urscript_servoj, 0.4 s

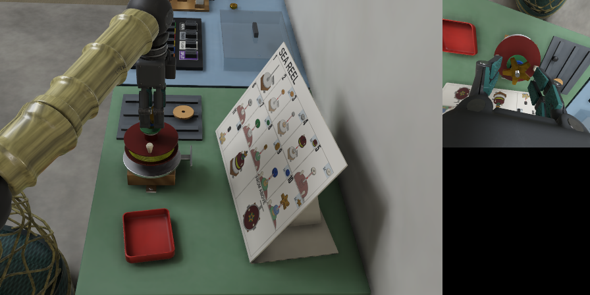R joints 117 22 92 104 -62 -96 -113, 599 81 180, 0 -1 -100, -28 96 0, 64. Torso joints 416. Camera 926 -758 881, -15 73 -67, 97 25 6
servoj([2.0432, 0.3915, 1.6002, 1.8098, -1.0908, -1.6716, -1.9758])
rq_move(110)
set_torso([0.416])

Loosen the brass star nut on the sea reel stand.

servoj([2.1583, 0.4002, 1.4700, 1.8223, -1.0151, -1.5741, -1.1753])
